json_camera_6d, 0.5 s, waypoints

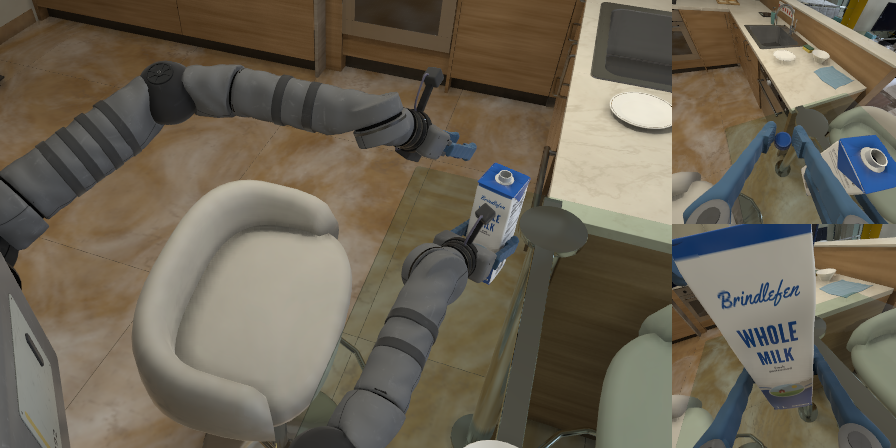R 285 22 1134, 54 -22 81, 80 43 -42, 66. L 223 -142 1116, 64 6 77, 62 55 -56, 25. Camera 888, 1 -72 -70
{"right": {"position": [0.285, 0.022, 1.134], "rotation": [0.252, -0.878, -0.407, 0.800, 0.425, -0.423], "gripper": 0.066}, "left": {"position": [0.223, -0.142, 1.116], "rotation": [0.453, -0.833, -0.318, 0.619, 0.550, -0.560], "gripper": 0.025}}

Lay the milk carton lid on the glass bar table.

{"right": {"position": [0.285, 0.022, 1.134], "rotation": [0.251, -0.880, -0.403, 0.800, 0.423, -0.426], "gripper": 0.057}, "left": {"position": [0.208, -0.060, 1.228], "rotation": [0.492, -0.794, -0.357, 0.523, 0.598, -0.608], "gripper": 0.000}}
